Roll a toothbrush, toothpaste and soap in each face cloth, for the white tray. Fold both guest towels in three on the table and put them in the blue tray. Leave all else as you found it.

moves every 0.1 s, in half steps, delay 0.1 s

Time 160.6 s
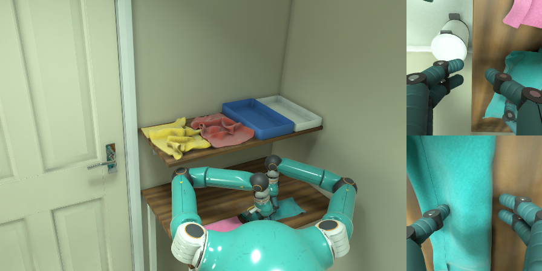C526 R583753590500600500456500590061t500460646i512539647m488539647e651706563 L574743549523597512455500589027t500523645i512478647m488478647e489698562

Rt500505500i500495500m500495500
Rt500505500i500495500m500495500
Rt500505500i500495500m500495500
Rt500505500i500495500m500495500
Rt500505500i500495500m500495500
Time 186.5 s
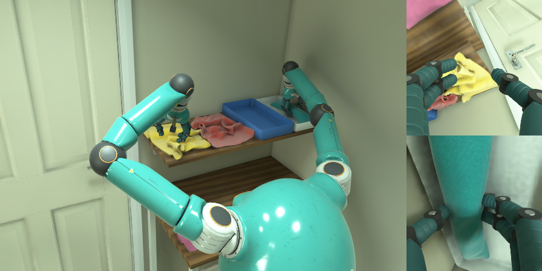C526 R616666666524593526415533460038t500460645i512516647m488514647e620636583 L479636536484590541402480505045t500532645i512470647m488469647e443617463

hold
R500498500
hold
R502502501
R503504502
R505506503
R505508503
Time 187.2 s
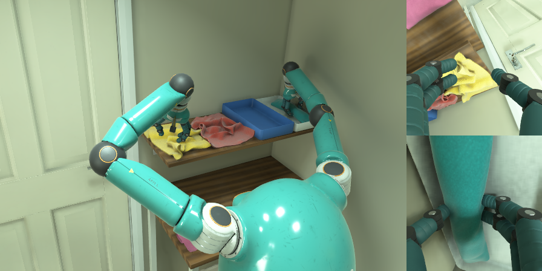C526 R616666667524593526415534460038t500460645i512516647m488514647e620636583 L479636536484590541402480505045t500532645i512470647m488469647e443617463

R503508502
hold
R500500500
hold
hold
Rt500514498i500493497m500492497
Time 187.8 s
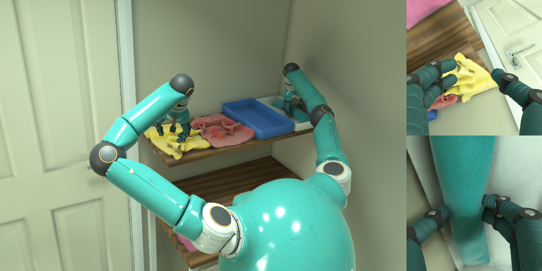C526 R617667667524593527415534460038t500460645i512516647m488514647e621637583 L479636536484590541402480505045t500532645i512470647m488469647e443617463

Rt500508499i500505499m500506499
R500498500t500501500i500519500m500520500
Rt500498500i500522500m500524500
Ri500518500m500520500
Ri500512500
Ri500510500m500504500
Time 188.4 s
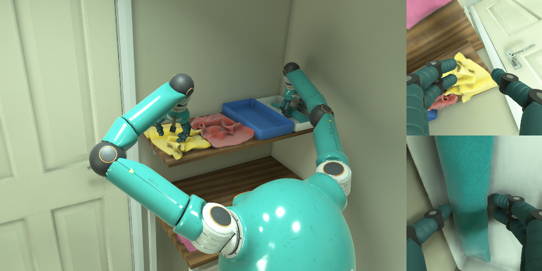C526 R617667667524593527415534460057t500460645i512533646m488536647e620636583 L479636536484590541402480505045t500532645i512470647m488469647e443617463

Ri500510500
R499502502i500511501
R499500502i500511501
R497498501i500511501
R497496501
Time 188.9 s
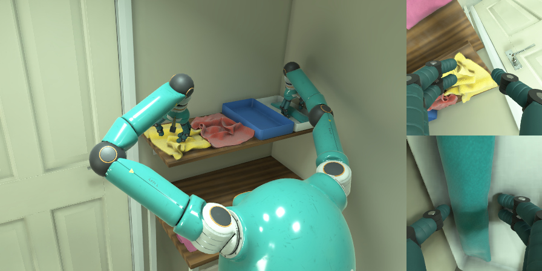C526 R617666667524593526415533460063t500459645i512539646m488540647e620636583 L479636536484590541402480505045t500532645i512470647m488469647e443617463

R499496502
R502494501
R498480496
R492454490501500503500i500498500
R489440475502502508500i500494500
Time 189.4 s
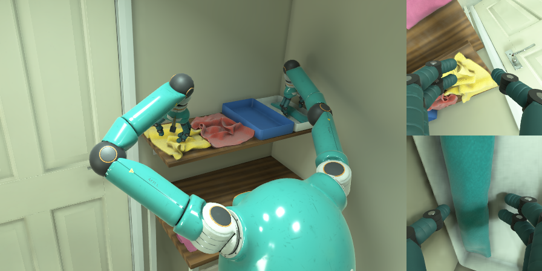C526 R617663667524593526415533459067t500459645i512547647m488540647e618635583 L479636536484590541402480505045t500532645i512470647m488469647e443617463

R488444453501504514500i500494500e565480485 L498500499
R494452436499504518500
R494454429497504521500i500498500
R493454433499506521500
R496474460499504513500i500499500
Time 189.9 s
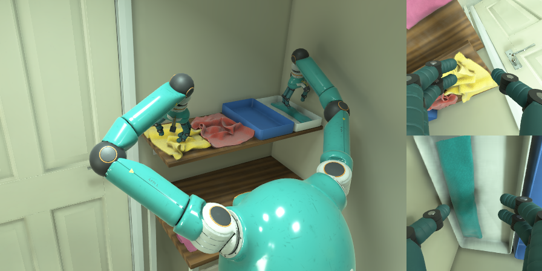C526 R614650654512596527410522462064t500459645i512541647m488540647e632630579 L479636536484590541402480505045t500532645i512470647m488469647e443617463

hold
R497502501
hold
hold
R483498469500498504500t500498500i500501500m500502500
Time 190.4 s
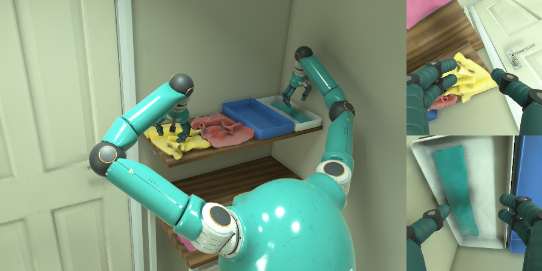C526 R613646649507596526408517464064t500459645i512541647m488540647e637630577 L479636537484590541402480505045t500532645i512470647m488469647e443617463

R467496438499498506500t500497500i500502500m500503500e544496482
R463496425498498508500e546490478
R461498425498498508500i500502500e538492479
R459498424498498508500e538492476
R459500424497498510500
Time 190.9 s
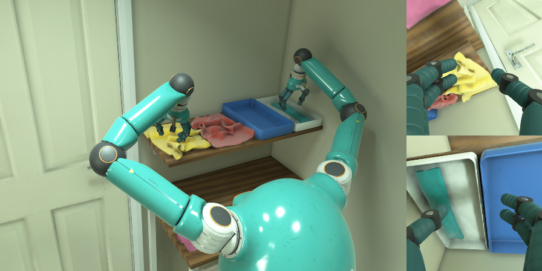C526 R604645633502597526408512462069t500457645i512542647m488543647e646629573 L479636536484590541402480505045t500532645i512470647m488469647e443617463

R461498425497498510500
R458496426497498510500
R448500427496500507500
R438500433497502505500
R431502436496504502500
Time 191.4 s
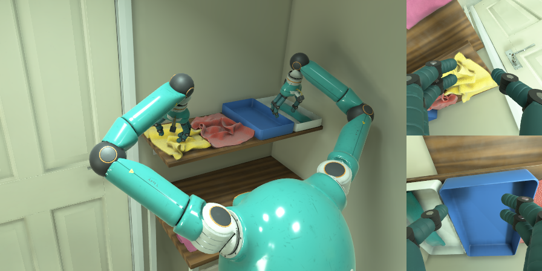C526 R591645613495597525408505461069t500456645i512543647m488543647e651628570 L479636536484590541402480505045t500532645i512470647m488469647e443617463

R431502433496504502500e472484509
R431502433e470474503
R433500432498502503500e467474504
R432502434496502502500e459482510
R431506436496504502500e452486514
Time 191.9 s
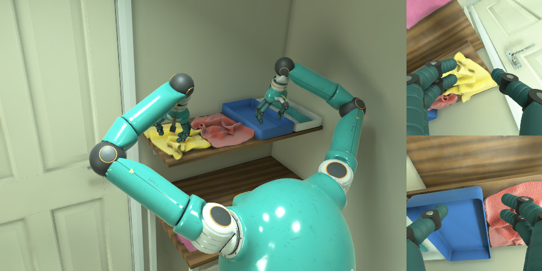C526 R574645597493597524407503464069t500456645i512543647m488543647e643623572 L479636536484590541402480505045t500532645i512470647m488469647e443617463

R431502433e454472503
R437502437496502502500e454468498
R461500460
R487502487
hold
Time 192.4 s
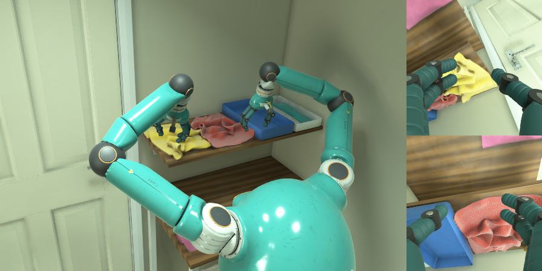C526 R558646581493597521406500466069t500456645i512543647m488543647e631617573 L479636536484590541402480505045t500532645i512470647m488469647e443617463

hold
hold
hold
R489526484496514502500
R480554467491528504500
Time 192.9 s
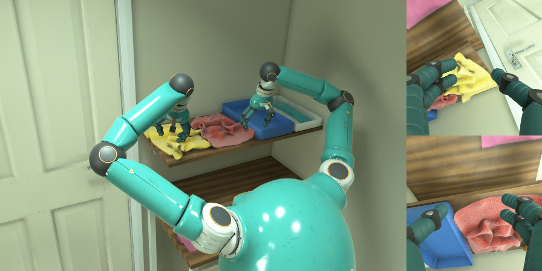C526 R558647581492597521406499467069t500456645i512543647m488543647e632617573 L479636536484590541402480505045t500532645i512470647m488469647e443617463

R477564461487532506500
R477562461487530506500
R477564461487532506500
R477564461487532506500
R477562461489532507500e486510508
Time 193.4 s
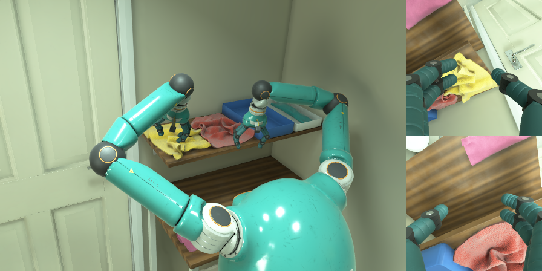C526 R552664571492599513400492497069t500456645i512543647m488543647e628621576 L479636536484590541402480505045t500532645i512470647m488469647e443617463

R476564462490532506500e481508508
R471568471490530501500
R464574478492530498500
R461580484495532497500
R461578484495532497500
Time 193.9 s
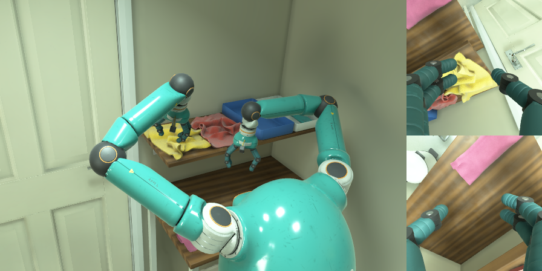C526 R545681563493600507403492523069t500456645i512543647m488543647e620625579 L479636536484590541402480505045t500532645i512470647m488469647e443617463

R462578482494532499500
R462578482494532499500e445528509
R463578485495530497500
R463578485495530497500
R462578482495532497500
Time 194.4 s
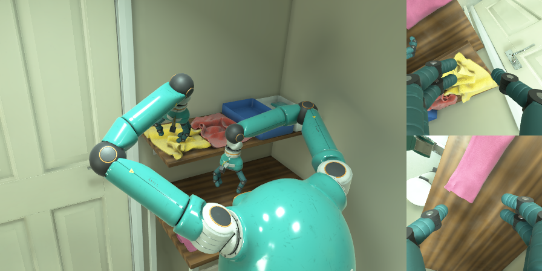C526 R533704558498600503416497553069t500456645i512543647m488543647e604633582 L479636536484590541402480505045t500532645i512470647m488469647e443617463

R463576485495532497500
R465572488499528497500
R471568494502524497500
R470566496505524496500e450530491
R470566499505524496500e449530488
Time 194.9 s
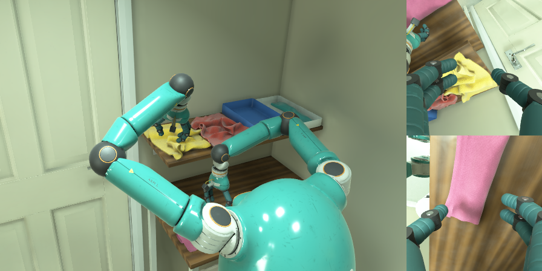C526 R524724555503600501433501574069t500456645i512543647m488543647e590644582 L479636536484590541402480505045t500532645i512470647m488469647e443617463

R470564499505524496500
R472564497505524496500
R470566496506524494500
R472560497505522496500
R482538499502514497500
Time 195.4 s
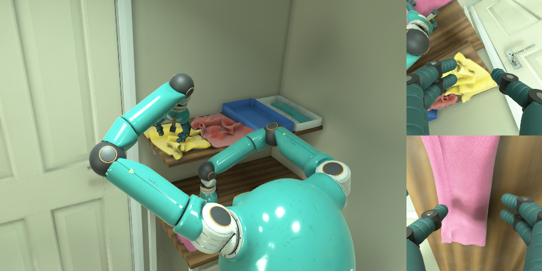C526 R516742554509599505451500587069t500456645i512543647m488543647e576654578 L479636536484590541402480505045t500532645i512470647m488469647e443617463

hold
hold
hold
R503522502503500502500t500502500i500497500m500497500
R505542503t500504500
